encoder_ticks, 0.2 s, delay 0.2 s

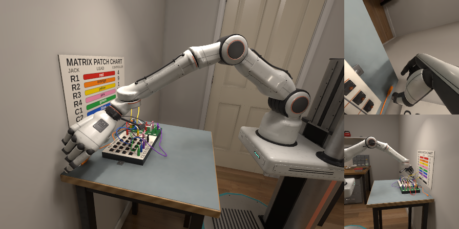R joints -8 54 70 -101 -36 44, 874 218 39, 61 -5 -79, 7 100 0, 46, tips 21 20 177, 21 113 178, 9 62 106, -14 57 93, -31 55 84. Torso joints 516. Base. Camera 557 677 413, 0 -94 -34, -100 -3 9
1955,2662,2849,896,1639,2546,46,21,20,177,21,113,178,9,62,106,-14,57,93,-31,55,84,516,0,0,2048

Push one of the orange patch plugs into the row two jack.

1956,2677,2851,922,1646,2511,46,21,20,177,21,113,178,9,62,106,-14,57,93,-30,55,84,516,0,0,2048
